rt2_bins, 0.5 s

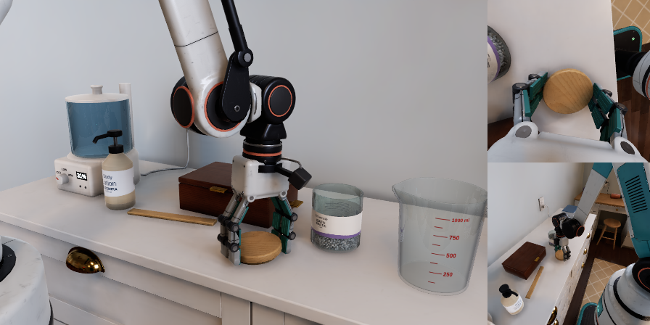R 448 -164 17, -5 3 -100, -86 50 6, 88. Camera -145 -475 353, 84 48 -27, 49 -87 0

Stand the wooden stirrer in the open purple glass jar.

0 128 128 128 128 128 128 18
